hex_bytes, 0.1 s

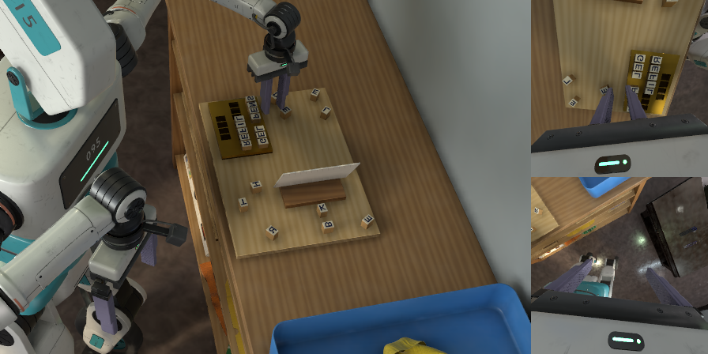R -142 1197 705, 0 100 0, -37 0 -93, 128. L 112 1435 1359, 0 100 0, -89 -1 -46, 29. Base. Camera 1507, 5 78 62, 100 -7 0

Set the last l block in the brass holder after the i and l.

80080080080080080000087F6DA8077FD80A6C6C62800800800
